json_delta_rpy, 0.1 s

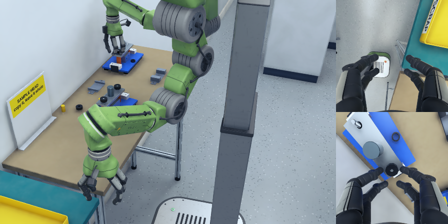R 504 -379 980, 0 0 -100, -76 65 0, 36, tips 18 -26 146, 18 26 147, -18 17 145, -18 -17 145. L 224 504 986, 0 0 -100, 100 6 0, 60, tips 18 38 147, 18 -38 147, -18 -38 147, -18 38 147. Base. Camera -123 1251 1836, 18 -80 -57, -97 -23 2

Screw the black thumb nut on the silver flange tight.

{"right": {"position": {"x": -3.7, "y": 1.5, "z": 0.5}, "rotation": {"roll": 0.0, "pitch": 0.0, "yaw": 12.4}, "grip": 0.20, "thumb": {"thumb_x": 0.0, "thumb_y": 4.6, "thumb_z": -0.3}, "index": {"index_x": 0.0, "index_y": -4.1, "index_z": -0.1}, "middle": {"middle_x": 0.0, "middle_y": -5.9, "middle_z": 0.0}, "ring": {"ring_x": 0.0, "ring_y": 5.0, "ring_z": 0.0}}}
